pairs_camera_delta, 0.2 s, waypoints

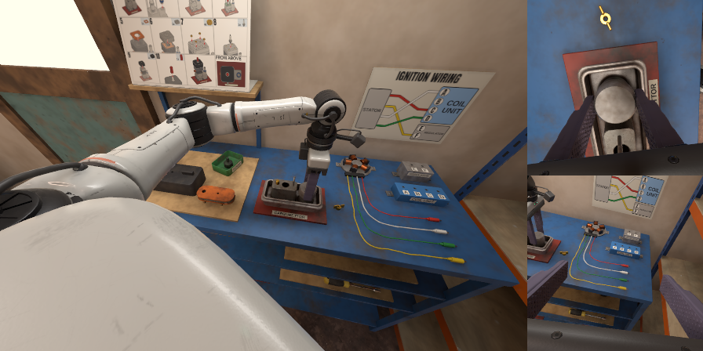R 398 114 77, 14 -22 97, 99 5 -13, 128. L 139 42 572, 0 73 68, -17 67 -72, 54. Base. Head 42 43. Camera 494, 0 -73 -68

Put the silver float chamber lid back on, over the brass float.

R: position x=+0 y=+1 z=-1 | L: position x=+0 y=+8 z=+7 rotation rx=+0.0 ry=+0.1 rz=+0.0 grip=-10 | base forward=+0 left=+0 turn_left=+0.0
